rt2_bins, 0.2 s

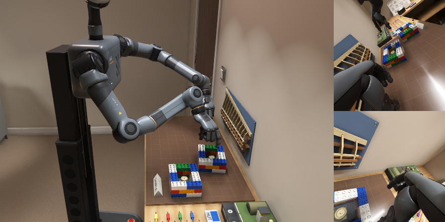R 583 -149 188, 0 0 -100, 66 -75 0, 54, tips 17 -1 124, 28 94 125, 6 44 75, -13 40 67. L 584 199 138, 1 -1 -100, -34 94 -1, 42, tips 16 -18 124, 26 -76 124, 6 -76 125, -13 -40 67. Base. Camera 478 -1283 825, -7 91 -40, 100 8 2

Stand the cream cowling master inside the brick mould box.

0 121 105 130 128 128 145 113 128 128 128 128 128 128 128 128 128 128 128 128 128 128 128 128 128 128 144 128 128 128 128 128 128 128 128 128 128 128 128 128 128 128
